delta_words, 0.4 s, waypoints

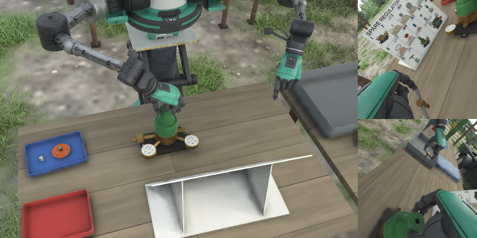R -7 810 719, -1 100 0, 97 1 23, 32, tips 15 22 124, 24 69 126, 6 68 125, -10 43 56, -22 42 51. L 382 840 857, 0 100 1, 32 -1 95, 43, tips 15 -8 125, 15 -85 125, 6 -45 63, -10 -43 56, -22 -42 51. Base. Camera 982, 3 76 64, 100 -4 0

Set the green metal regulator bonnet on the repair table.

R left 5 up 64 away 2 close 15t502521495i499488497m500491497r500500499l500500500 L right 0 close 15t501487500i502513500m500500500r500500500l501501500 B500500500
